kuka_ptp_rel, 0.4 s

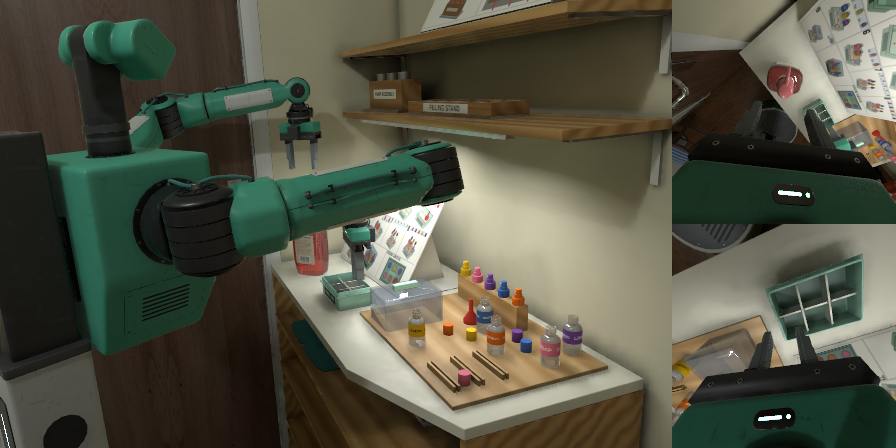R joints 96 21 -105 92 -85 77 104, 597 -42 893, 0 -1 -100, 56 83 -1, 34. L joints 114 34 -103 72 109 -96 -124, 699 253 1128, 1 -1 -100, 33 -94 1, 64. Torso joints 595. Base. Camera -315 -936 1347, 67 70 -25, 71 -70 -6

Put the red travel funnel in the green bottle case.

R: PTP_REL {A1 2.66, A2 10.81, A3 0.49, A4 0.81, A5 1.66, A6 2.50, A7 4.77}
